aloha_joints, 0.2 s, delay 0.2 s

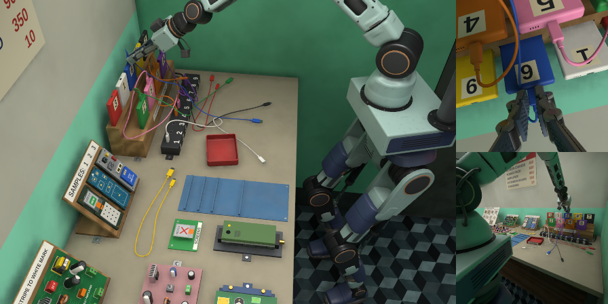R joints 38 48 16 82 22 0 -38, 755 -333 231, 76 -23 -61, 30 96 0, 11. Torso joints 398. Base. Camera 676 949 1044, -13 -69 -71, -98 18 0
[0.665, 0.838, 0.287, 1.431, 0.387, 0.001, -0.657, 0.08, 0.398, 0.000, 0.000, 0.000]

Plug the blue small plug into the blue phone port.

[0.658, 0.866, 0.278, 1.418, 0.386, 0.008, -0.659, 0.05, 0.398, 0.000, 0.000, 0.000]
